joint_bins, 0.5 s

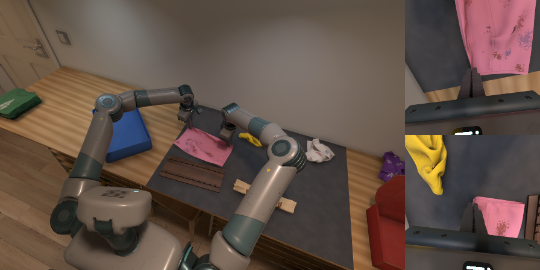R joints 121 19 -126 85 -66 67 -26, 709 -129 937, 17 -3 -99, -97 18 -17, 3. L joints 109 20 -107 74 103 -77 -49, 751 109 936, 17 -3 -98, -97 18 -17, 3. Torso joints 571. Base. Camera -44 -238 1820, 64 22 -74, 36 -93 3

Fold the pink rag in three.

149 136 126 190 65 110 202 9 146 154 119 202 80 160 189 10 128 128 128 128
